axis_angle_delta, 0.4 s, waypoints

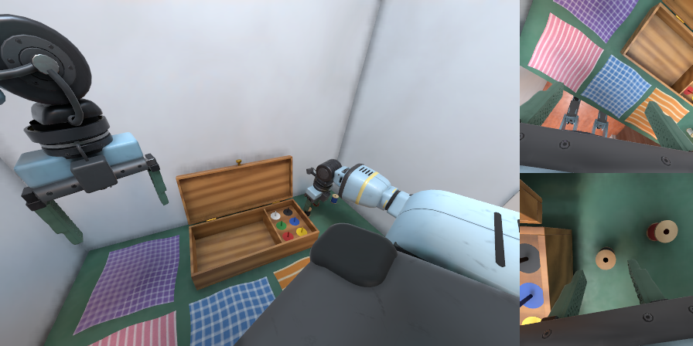R 400 -613 74, 19 -3 -98, -11 -99 0, 56. L 431 -29 406, 0 0 -100, 0 -100 0, 110. Base. Head -42 33. Camera 131 -60 617, 62 -56 -55, -67 -74 0

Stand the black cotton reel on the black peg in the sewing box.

right position: 1.4 -0.2 -3.5; rotation: 0.03 -0.70 -0.71 0.8
left position: 0.0 0.0 0.0
